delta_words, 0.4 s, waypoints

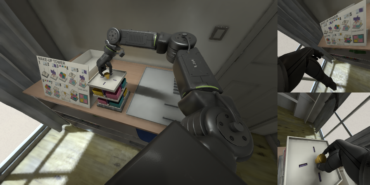R -186 337 434, 0 100 0, -89 0 -45, 16, tips 13 20 104, 13 58 105, 5 38 53, -8 35 47, -18 35 43. L -485 277 115, 0 100 0, 61 0 -79, 81, tips 13 10 103, 18 -89 104, 3 -90 105, -11 -90 102, -24 -88 86. Base. Head -38 49. Camera 583, 0 76 66, 100 0 0

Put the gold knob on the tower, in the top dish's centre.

R right 1 down 2 tipaway 0 close 15t502516496i501485496m500500500r499501499l500500500 L right 0 B500500500 E500500
